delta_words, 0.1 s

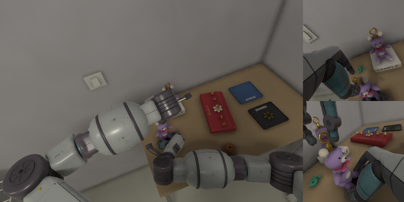R -60 854 452, -36 71 61, 86 -1 52, 38, tips 24 18 153, 22 99 155, 9 55 79. L -82 705 485, 0 100 0, 59 0 -81, 20, tips 21 -30 153, 23 -86 155, 8 -54 93. Base. Camera 872, -13 76 63, 99 16 0

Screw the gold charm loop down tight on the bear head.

R down 1 tipaway 0 close 14t501522497i502478497m500500500 L down 1 ccw 1 close 1t500498500i500502500m500500500 B500500500
